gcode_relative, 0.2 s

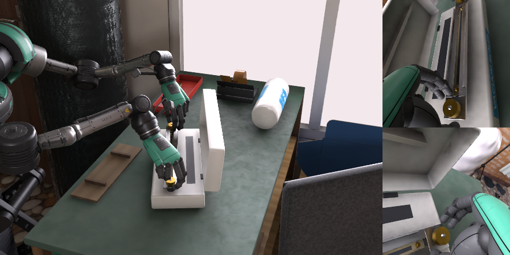R 649 -93 86, -1 0 -100, 81 -58 0, 42, tips 17 19 124, 23 76 125, 6 75 125, -10 40 61, -22 40 55. L 601 216 86, 0 -1 -100, -60 80 0, 41, tips 13 -20 124, 24 -75 125, 7 -77 125, -10 -41 61, -22 -39 55. Base. Camera 855 -1092 847, -12 85 -50, 99 14 -1

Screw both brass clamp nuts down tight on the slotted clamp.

T1 G91 G1 X0.0 Y-0.1 Z1.8 A0.0 B0.0 C0.0 S40.4
T1 M100 (thumb) -0.9 0.7 -0.2
T1 M100 (ring) -0.5 0.5 1.3
T1 M100 (little) 0.1 -0.3 2.1
T2 G91 G1 X0.0 Y0.6 Z1.7 A0.0 B0.0 C0.0 S40.0
T2 M100 (thumb) 1.0 0.1 -0.1
T2 M100 (middle) -0.3 1.5 0.2
T2 M100 (ring) 0.0 0.3 2.4
T2 M100 (little) 0.0 -0.8 1.0
